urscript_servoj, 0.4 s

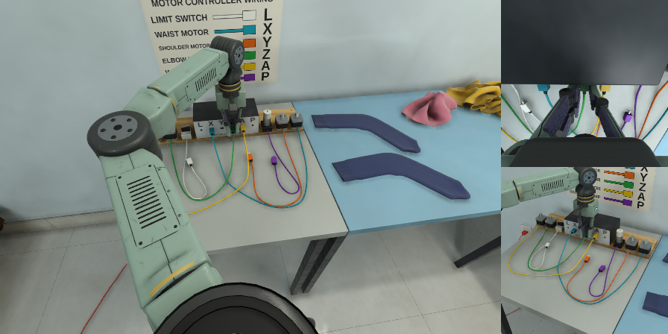R joints -30 94 89 68 87 92 142, 859 -43 65, 0 0 -100, 0 -100 0, 15. Torso joints 615. Camera 233 -11 582, 65 -9 -75, -14 -99 0
servoj([-0.5278, 1.6337, 1.5595, 1.1870, 1.5139, 1.6067, 2.4760])
rq_move(223)
set_torso([0.615])

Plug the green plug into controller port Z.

servoj([-0.5249, 1.6334, 1.5600, 1.1812, 1.5102, 1.6128, 2.4787])
rq_move(191)
